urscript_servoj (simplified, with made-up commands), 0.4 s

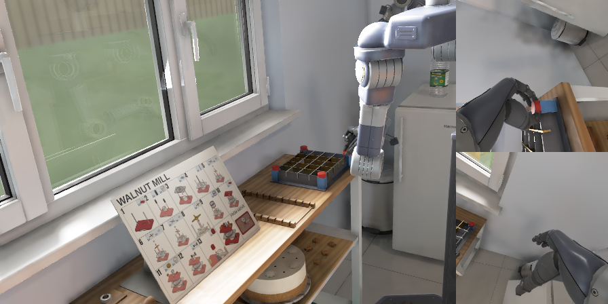R joints 74 84 -50 100 77 -96 18, 459 -374 422, 0 0 -100, 100 0 0, 96, tips 15 -12 123, 21 106 124, 4 106 125, -13 107 122, -28 104 102. L joints -36 16 -28 80 -35 -56 8, 433 -135 63, 55 27 -79, -55 83 -10, 20, tips 14 -28 124, 24 -64 126, 6 -61 123, -10 -43 56, -22 -42 51. Torso joints 616. Base. Camera -590 1290 706, 74 -59 -33, -65 -75 -10
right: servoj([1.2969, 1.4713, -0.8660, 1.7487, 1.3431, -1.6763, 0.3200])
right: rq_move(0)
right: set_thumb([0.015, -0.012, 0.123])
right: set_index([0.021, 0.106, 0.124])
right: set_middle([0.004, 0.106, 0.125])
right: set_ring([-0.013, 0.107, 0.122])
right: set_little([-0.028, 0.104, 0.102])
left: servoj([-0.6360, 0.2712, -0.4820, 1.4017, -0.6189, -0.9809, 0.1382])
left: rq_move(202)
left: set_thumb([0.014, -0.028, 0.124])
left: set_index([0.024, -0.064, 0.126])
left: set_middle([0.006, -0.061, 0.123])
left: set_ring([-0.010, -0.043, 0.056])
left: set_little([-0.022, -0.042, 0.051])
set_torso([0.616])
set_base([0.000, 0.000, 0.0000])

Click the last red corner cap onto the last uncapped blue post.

right: servoj([1.2988, 1.4748, -0.8611, 1.7547, 1.3471, -1.6805, 0.3251])
left: servoj([-0.6329, 0.2737, -0.4795, 1.4451, -0.5814, -1.0299, 0.0906])
left: rq_move(242)
left: set_thumb([0.018, -0.049, 0.118])
left: set_index([0.023, -0.053, 0.123])
left: set_middle([0.006, -0.056, 0.122])
left: set_ring([-0.011, -0.043, 0.056])
left: set_little([-0.021, -0.042, 0.051])
set_base([0.000, 0.000, -0.0001])
